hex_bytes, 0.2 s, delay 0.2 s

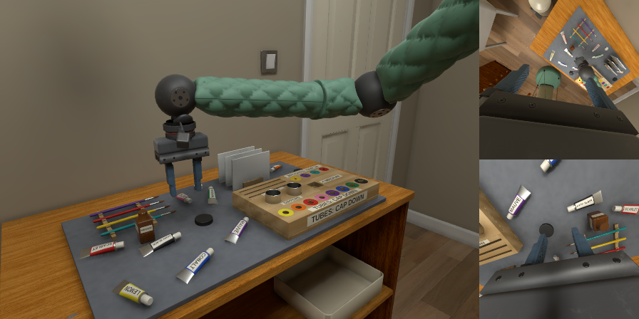R -133 276 652, 0 100 0, -89 0 -46, 48. L -305 -221 534, 0 100 0, 45 0 89, 110. Camera 403, -1 31 95, 100 3 0

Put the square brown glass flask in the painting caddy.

79D99C8537EC7FF7DA8F2801801800800800800000
